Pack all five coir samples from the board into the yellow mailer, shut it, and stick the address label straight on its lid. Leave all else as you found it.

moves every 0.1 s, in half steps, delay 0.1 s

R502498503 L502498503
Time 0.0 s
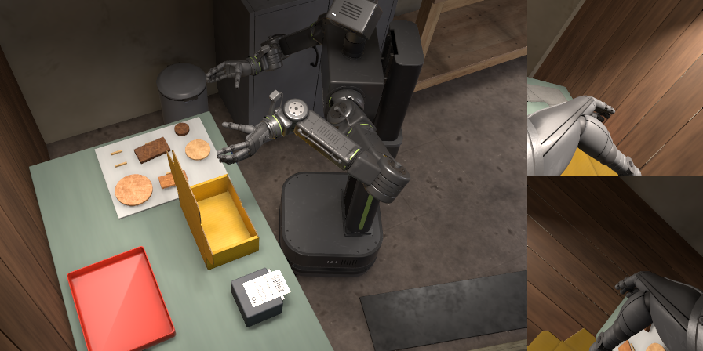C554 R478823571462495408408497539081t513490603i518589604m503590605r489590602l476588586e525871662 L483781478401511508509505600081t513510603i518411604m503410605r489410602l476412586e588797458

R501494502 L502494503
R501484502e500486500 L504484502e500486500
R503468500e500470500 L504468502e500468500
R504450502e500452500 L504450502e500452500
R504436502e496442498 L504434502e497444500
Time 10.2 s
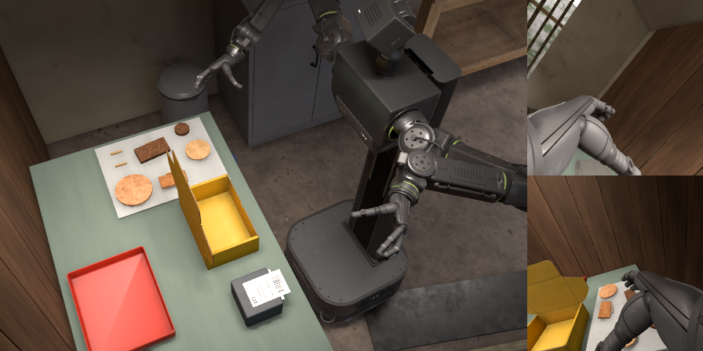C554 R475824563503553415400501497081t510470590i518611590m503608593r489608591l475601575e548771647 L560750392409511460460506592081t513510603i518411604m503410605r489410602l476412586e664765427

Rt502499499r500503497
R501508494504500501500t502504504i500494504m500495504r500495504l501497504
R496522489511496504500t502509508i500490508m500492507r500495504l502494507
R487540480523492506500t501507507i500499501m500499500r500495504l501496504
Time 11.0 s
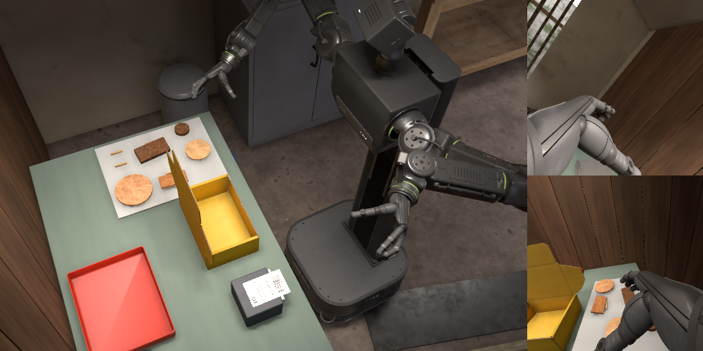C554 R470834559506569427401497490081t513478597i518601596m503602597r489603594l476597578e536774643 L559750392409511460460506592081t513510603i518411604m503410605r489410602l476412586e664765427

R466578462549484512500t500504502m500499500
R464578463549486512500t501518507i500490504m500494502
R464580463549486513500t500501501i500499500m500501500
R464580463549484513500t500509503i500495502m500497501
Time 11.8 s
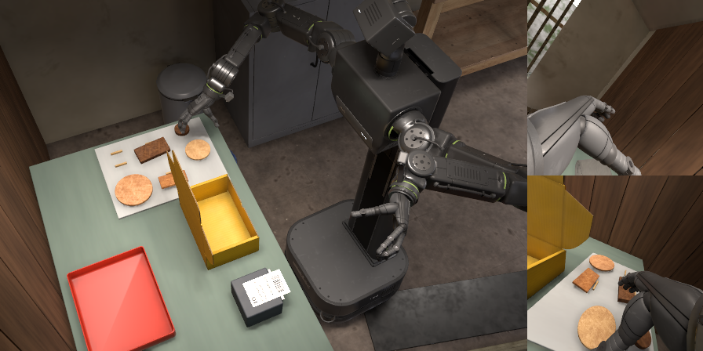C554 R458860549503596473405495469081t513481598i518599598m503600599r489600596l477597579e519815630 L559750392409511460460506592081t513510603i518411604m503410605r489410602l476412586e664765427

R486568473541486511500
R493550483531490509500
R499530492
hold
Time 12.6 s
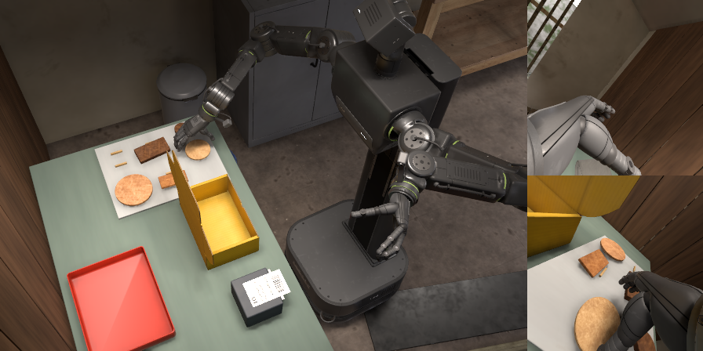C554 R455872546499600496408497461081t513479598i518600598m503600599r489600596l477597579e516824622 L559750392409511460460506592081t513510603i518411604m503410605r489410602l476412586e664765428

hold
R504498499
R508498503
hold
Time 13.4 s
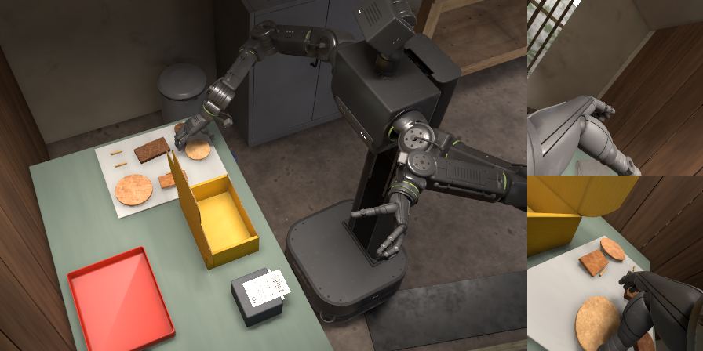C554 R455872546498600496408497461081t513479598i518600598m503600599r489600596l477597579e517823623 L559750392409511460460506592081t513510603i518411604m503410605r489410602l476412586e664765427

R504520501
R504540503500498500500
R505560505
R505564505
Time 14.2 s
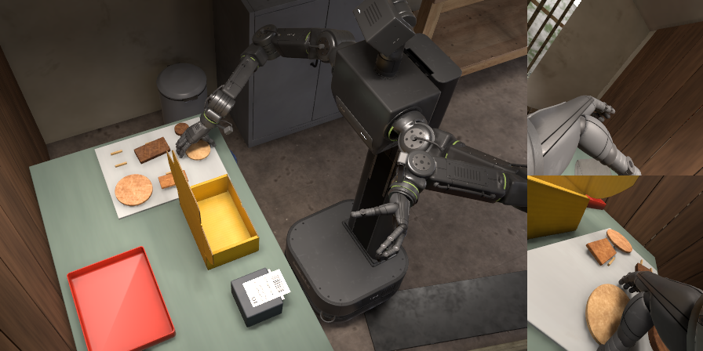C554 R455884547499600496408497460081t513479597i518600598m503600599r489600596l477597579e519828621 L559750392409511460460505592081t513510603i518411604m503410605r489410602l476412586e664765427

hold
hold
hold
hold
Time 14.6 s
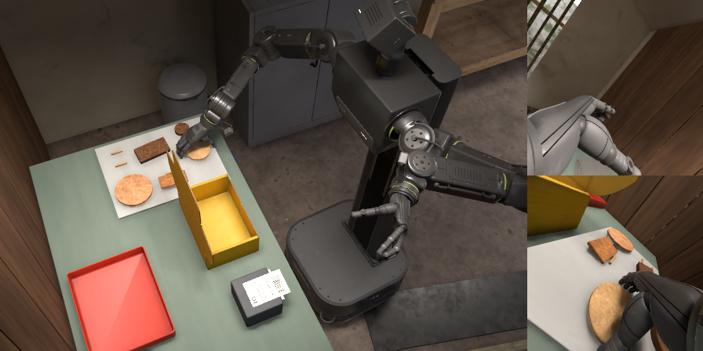C554 R455884547499600496408497460081t513478597i518600598m503601599r489600596l477597579e519828621 L559750392409511460460505592081t513510603i518411604m503410605r489410602l476412586e664765427

hold
hold
hold
Rt499501500m500499501
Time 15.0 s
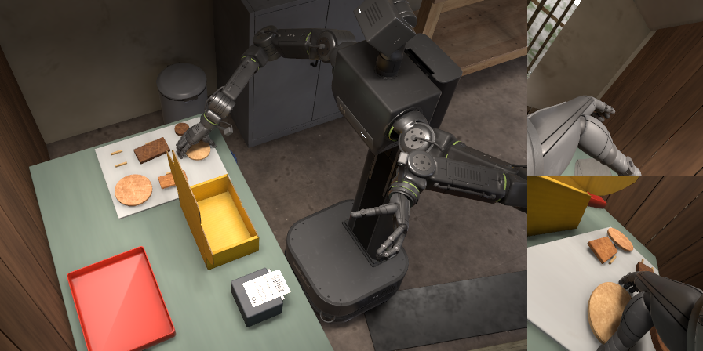C554 R455884547499600496408497460081t513478597i518600598m503601599r489600596l477597579e519828621 L560750392409511460460505592081t513510603i518411604m503410605r489410602l476412586e664765427

hold
hold
hold
R504496499t500502501i500498501m500497502r500497502l500497502
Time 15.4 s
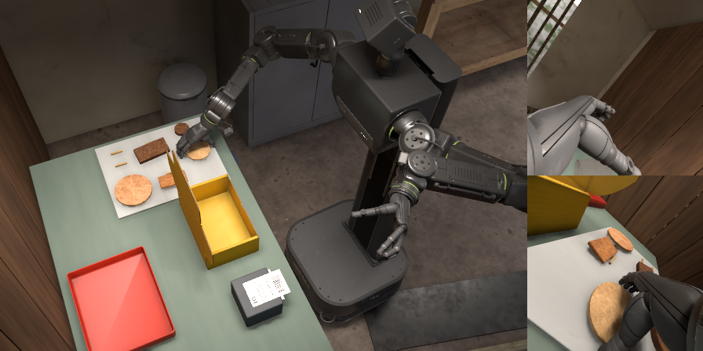C554 R455884547499600496408497460081t513479597i518600598m503601599r489600596l477597579e519828621 L560750392409511460460505592081t513510603i518411604m503410605r489410602l476412586e664765427

R504484499t500505503i500496503m500495504r500495503l500495504
R504482499r500495503
Ri500496503m500493504r500495503l500495504
Ri500494503m500493503r500496503l500495503
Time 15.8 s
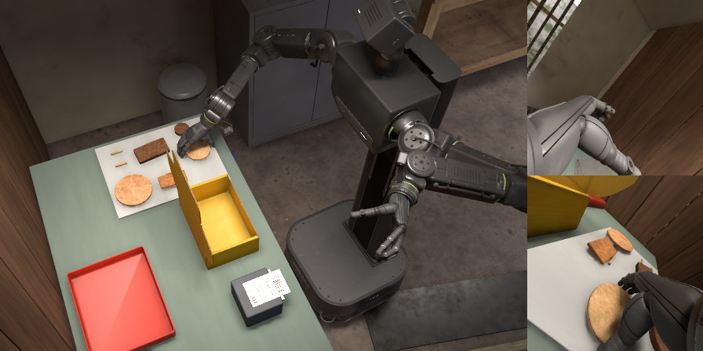C554 R455882547499600496408497460081t512483600i518596600m503596602r490595599l477593582e518827622 L559750392409511460460505592081t513510603i518411604m503410605r489410602l476412586e664765427

Rt500501501i500493504m500493503r500495503l500495503
Rt500502501i500494503m500494501r500494501l500496502
Rt500503502i500496502m500495500r500494501l500499501
Rt500505502i500496501m500495500r500495500
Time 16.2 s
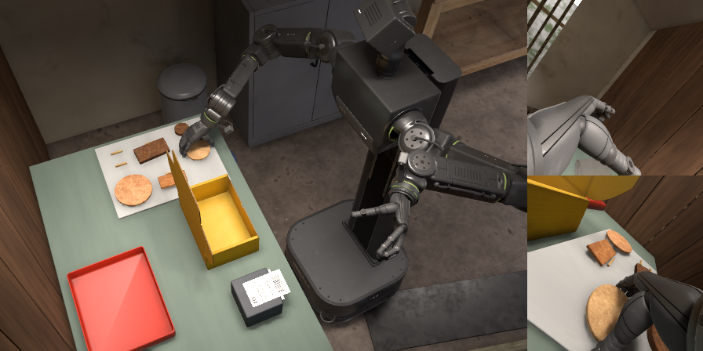C554 R456882547499600496408497460081t512485601i518589604m503588605r490588602l477587586e518827622 L559749392409511460460505592081t513510603i518411604m503410605r489410602l476412586e664765427

Rt500505502i500496501m500494500r500495500
Rt500505502i500498500m500494500r500495500l500498501
Rt500501501i500498501m500499501r500495500l500496502
Rt500507502i500496501l500494503
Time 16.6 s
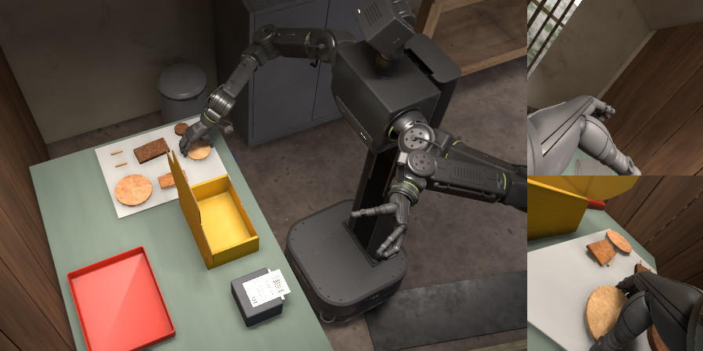C554 R456882547499600496408497460081t512488603i517586605m503584605r490582602l477586587e518827622 L559749392409511460460505592081t513510603i518411604m503410605r489410602l476412586e664765427

Rt500512503i500493502m500498501
Rt500514504m500497500
Rm500495500r500498500l500498501
Rt500514504i500492501l500498501
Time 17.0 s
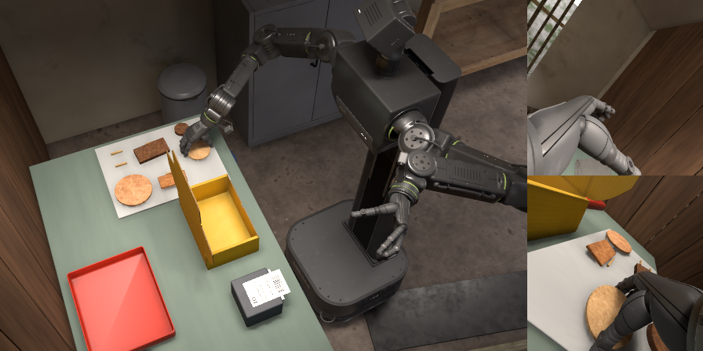C554 R456881547499600496408497460081t512490603i518585605m503584606r490580602l477581590e518827622 L559749392409511460460505592081t513510603i518411604m503410605r489410602l476412586e664765427

Rt500512503m500495500r500497500
R502496498
R500476488501498494500r500497500
R499452471504494487500
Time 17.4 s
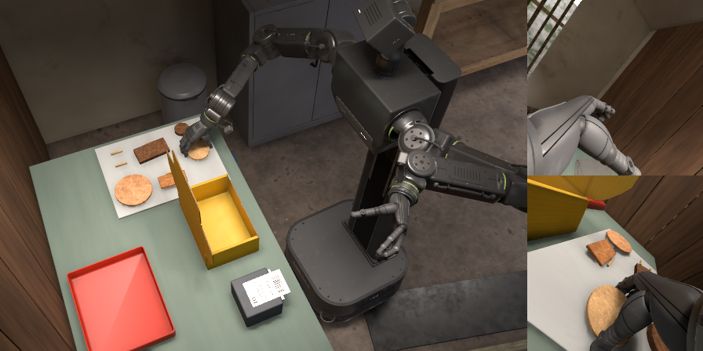C554 R455881547499600496408497460077t513493604i518582606m503582605r490579602l477579590e518827622 L559750392409511460460505592081t513510603i518411604m503410605r489410602l476412586e664765427

R499428447506490479500t499508502m500496500r500496500
R503416423506488475500
R512420398504490478500t499511502i500492501m500494500l500498501e439500418
R519430379501492484500e436492412
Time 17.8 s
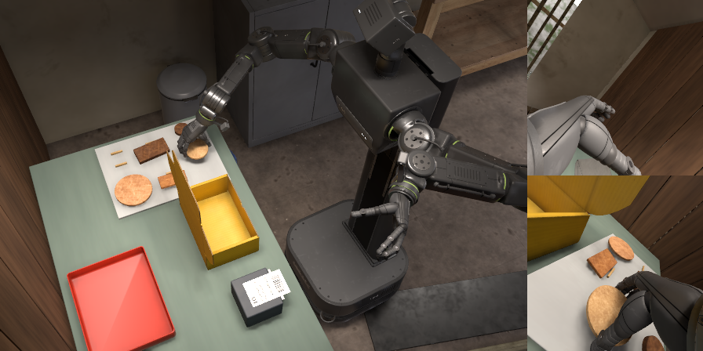C554 R455871539510600499410508456076t512493604i518581606m503581605r490577602l477579590e511826613 L559750392409511460460505591081t513510603i518411604m503410605r489410602l476412586e664765427

R527438369497494493500e436478414
R531444367494498499500t500510502i500494500m500496500r500496500e437464416 L506502499
R537446366493500503500e441454419
R539448367493500505500e446448415
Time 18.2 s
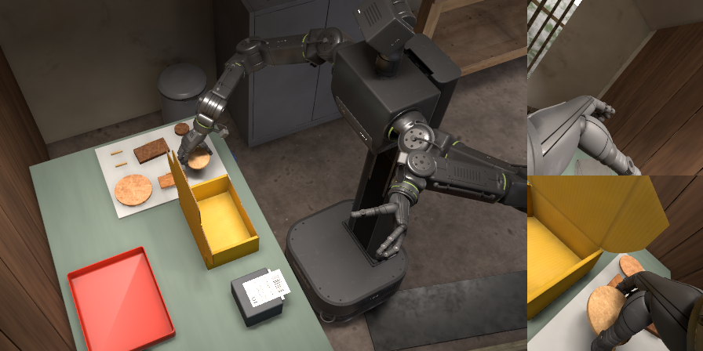C554 R459861519514599498412511454073t512494605i517579606m503580605r490576602l477577591e501822599 L559750392409511460460505591081t513510603i518411604m503410605r489410602l476412586e664766427

R543454367492502509500e451444410
R548462366492502511500e456442405
R552472365492504511500e463442398
R552480363494504511500e469440387
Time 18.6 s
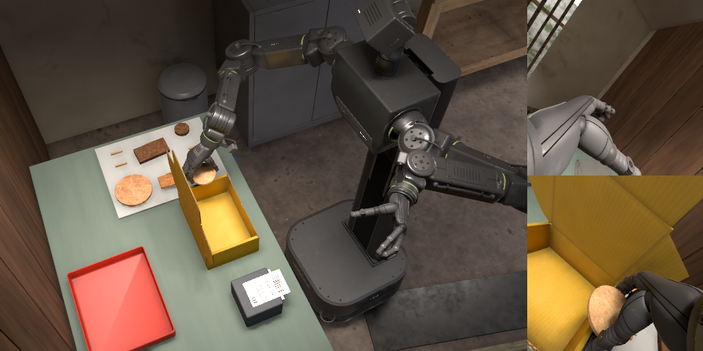C554 R466855498510599494411506454072t512495605i517579605m503579605r490575602l477577591e493813584 L559750392409511460460505591081t513510603i518411604m503410605r489410602l476412586e664765427

R552488363496506511500e479440377
R552498363500506512500e489434362
R550518367504508513500e505442355
R544542378508508512500e523480358
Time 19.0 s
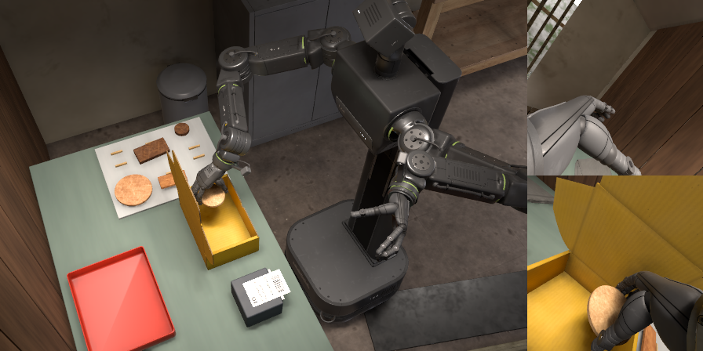C554 R474853476504600492410500457072t512495605i517579605m503579605r490575602l477577591e491803562 L559750392409511460460505591081t513510603i518411604m503410605r489410602l476412586e664765427

R532576410
R520608445505504505500
R510626475
R505630493
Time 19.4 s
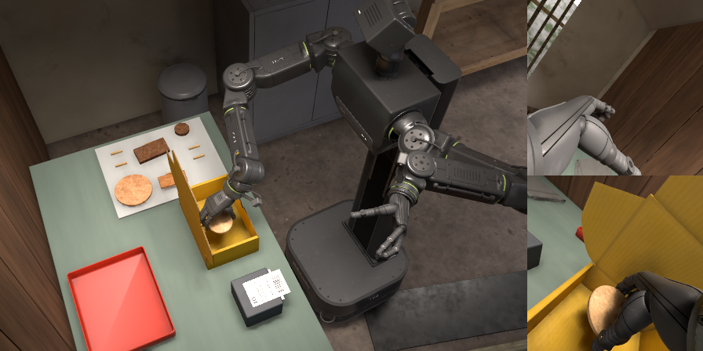C554 R478865462500600496408498460072t512495605i517579605m503579605r490575602l477577591e496808547 L559750392409511460460505592081t513510603i518411604m503410605r489410602l476412586e664765427

R506610501e523556486
R506586503e518542491
R504552503e511526498
R504528501
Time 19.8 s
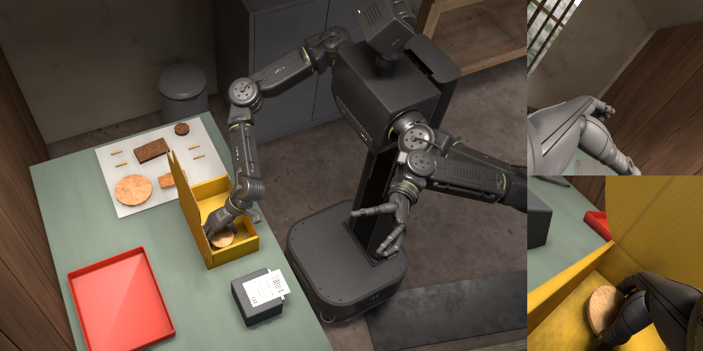C554 R478881462499600496408498460071t512495605i517579605m503579605r490575602l477577591e500815545 L559749392409511460460505592081t513510603i518411604m503410605r489410602l476412586e664765427

hold
hold
hold
Rt500510502i500494501m500495500r500497501l500498501
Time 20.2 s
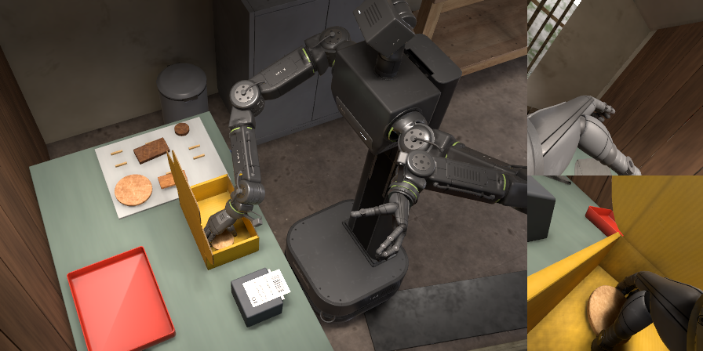C554 R478883462499600496408497460072t512495605i517579605m503579605r490575602l477577591e500816545 L559749392409511460460505592081t513510603i518411604m503410605r489410602l476412586e664766427

Rt500507501i500495500m500496500
Rt500502500i500498500m500499500r500499500l501500500
Rt500499500i500501500m500501500r500501499l500502499
Rt500499500i500502500m500502500r500502499l500503499
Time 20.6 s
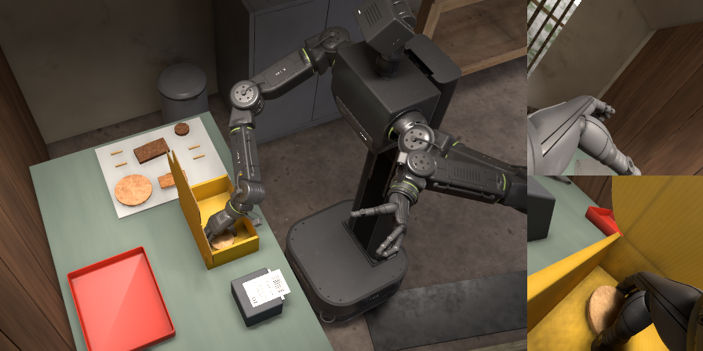C554 R478883462499600496408497460072t512494604i517579605m503579605r490575602l477576592e500816545 L559750392409511460460505592081t513510603i518411604m503410605r489410602l476412586e664766427

Rt500499500i500503500m500503500r500503500l499503499
R502502500t500499499i500503500m500503500r500503500l499504498
Rt500495498i500507500m500508501r500507500l500507497
Rt500487494i500511497m500516498r500514498l499515492
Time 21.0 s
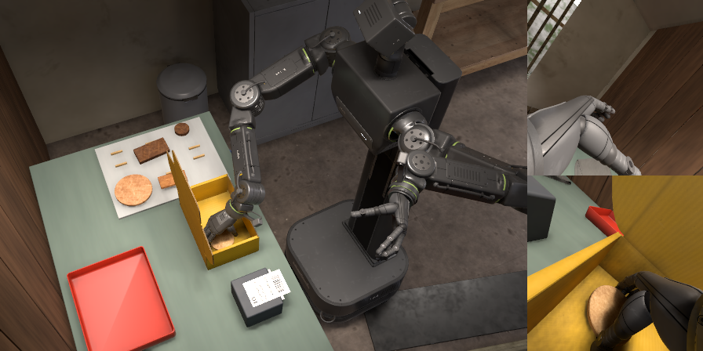C554 R478883462499600496408497460078t512492604i517583605m503582605r490579602l477578591e500816545 L559750392409511460460505592081t513510603i518411604m503410605r489410602l476412586e664766427

Rt501488494m500517497r500513498l499514492
Rt500495497m500511496r500510498
Rt500502501i500502499m500500499l500503498
Rt502504502
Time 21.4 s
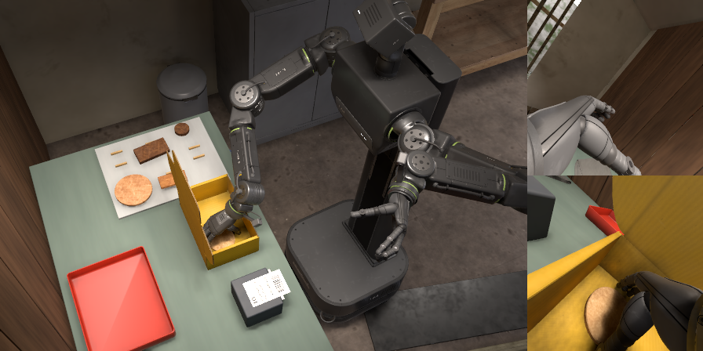C554 R478884462499600496408498460081t513481599i518593602m503598602r490594600l476592583e500816545 L559750392409511460460505592081t513510603i518411604m503410605r489410602l476412586e664766427

R504494501m500496501 L506502499
R504472503501498494500t500501501
R505442507502498486500
R506404511504496478500
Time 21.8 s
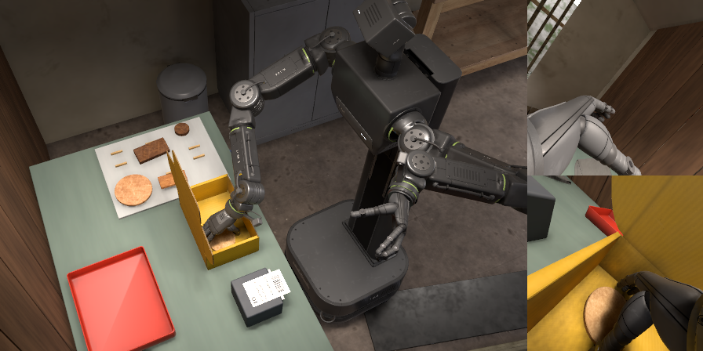C554 R478882462501600496408499460081t514484601i518594602m503594603r490595600l476593582e499814546 L559750392409511460460505592081t513510603i518411604m503410605r489410602l476412586e664766427

R504380521505496472500e468434533
R494380548502506476500e464430555
R482394580497518481500e461422583
R471416611494530489500e463416605
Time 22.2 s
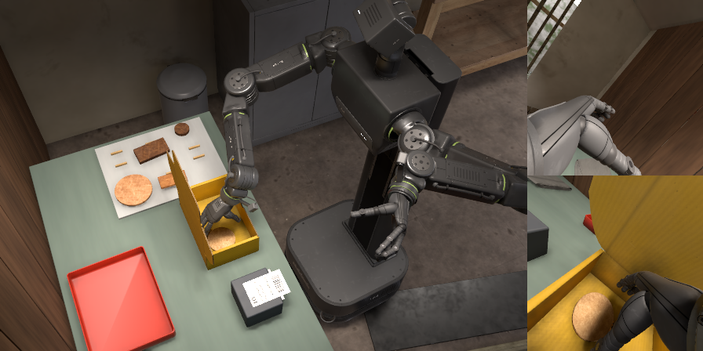C554 R478865467513599497409511460081t513484601i518594602m503594603r490595600l476593582e493804554 L559750392409511460460505592081t513510603i518411604m503410605r489410602l476412586e664766427

R464432628489538496500e471424621
R460448637487542502500e482430629
R457460641485546505500e494454631
R456468638482546509500e504474629
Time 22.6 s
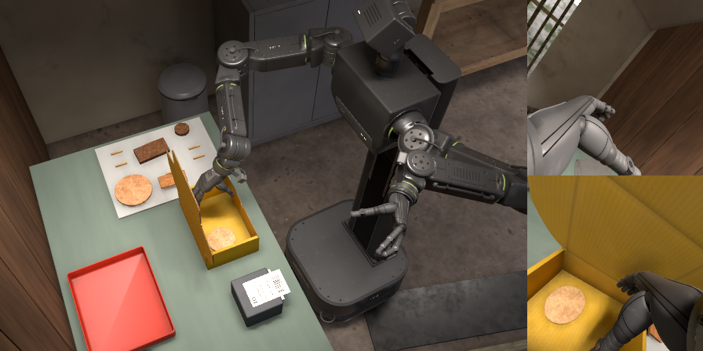C554 R472854486514598488403511478081t513484601i518594602m503594603r490595600l476593582e489792573 L559749392409511460460505592081t513510603i518411604m503410605r489410602l476412586e664766427

R456476635482546511500e513488626
R455480628481546515500
R458486625481546517500
R458492623480546519500
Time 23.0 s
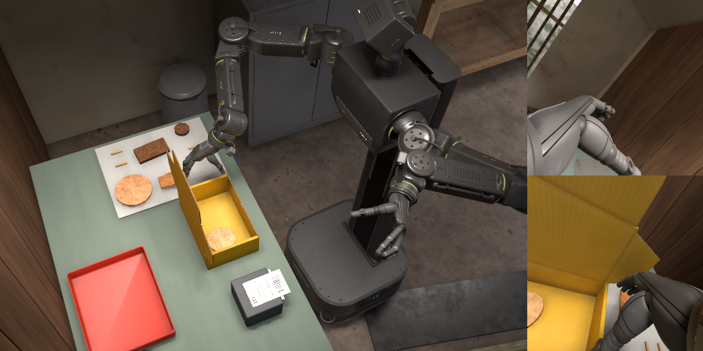C554 R463850506503597476400503502081t513484601i518594602m503594603r490595600l476593582e491791592 L559750392409511460460505592081t513510603i518411604m503410605r489410602l476412586e664766427

R457496618480546519500
R454502612480546519500e536514587
R449508607481546517500e533514569
R446512600483546517500e529512556
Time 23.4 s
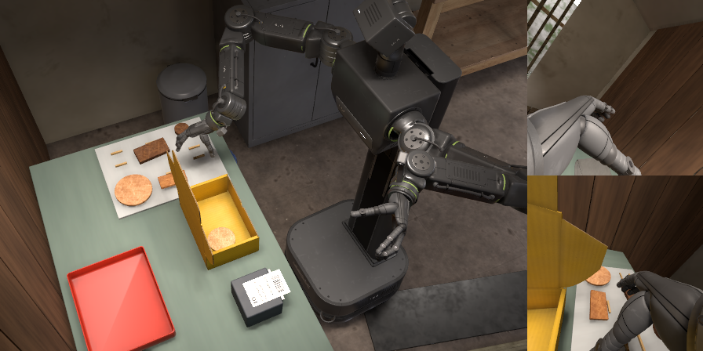C554 R455849524486593466404495527081t513484601i518594602m503594603r490595600l476593582e496793607 L559749392409511460460505592081t513510603i518411604m503410605r489410602l476412586e664766427

R439516593483548517500
R427524579485548516500
R416530565487550514500
R408540551490550512500
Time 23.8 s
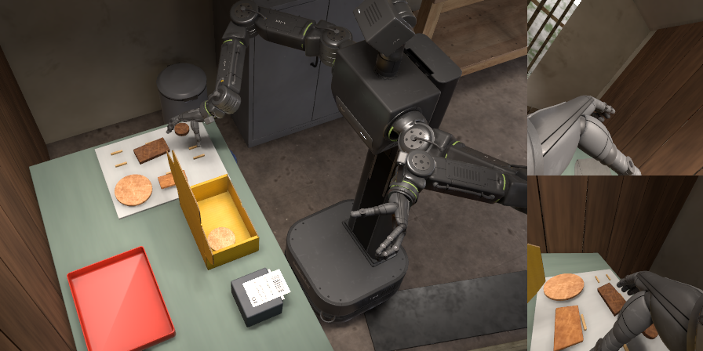C554 R444852538470588463414492551081t513484601i518594602m503594603r490595600l476593582e499796612 L559749392409511460460505592081t513510603i518411604m503410605r489410602l476412586e664766427

R404548540492552513500
R407564531494552513500e470538426
R417576522498550512500
R432574515500544510500
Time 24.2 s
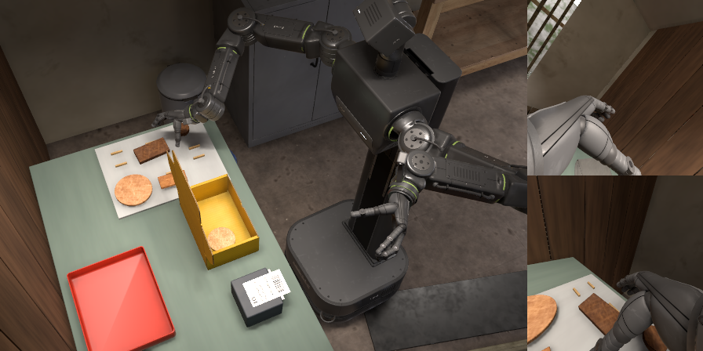C554 R428860545455584470432490573081t513484601i518594602m503594603r490595600l476593582e496801603 L559750392409511460460505591081t513510603i518411604m503410605r489410602l476412586e664766427

R448562509501536508500
R469540505501524504500
hold
R498506498500506502500
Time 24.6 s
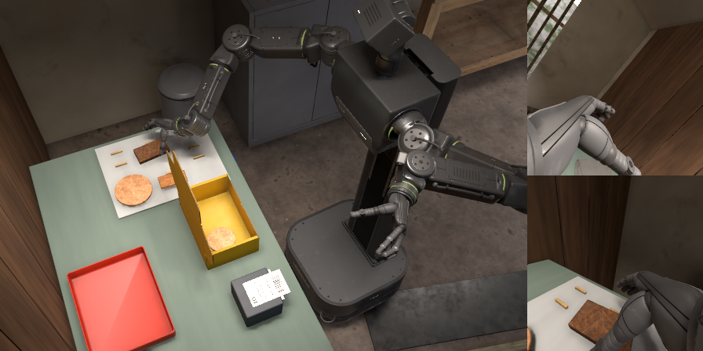C554 R419869547447582479447488584081t513484601i518594602m503594603r490595600l476593582e494806594 L559750392409511460460505591081t513510603i518411604m503410605r489410602l476412586e664766427

hold
hold
hold
hold
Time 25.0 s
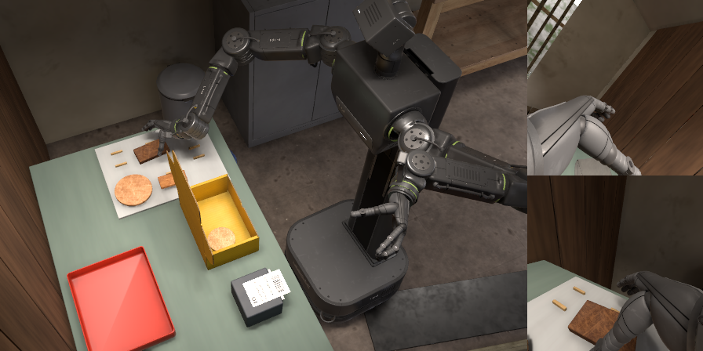C554 R419870547446582479449488585081t513484601i518594602m503594603r490595600l476593582e493807593 L559750392409511460460505591081t513510603i518411604m503410605r489410602l476412586e664766427

hold
R504500501
hold
hold
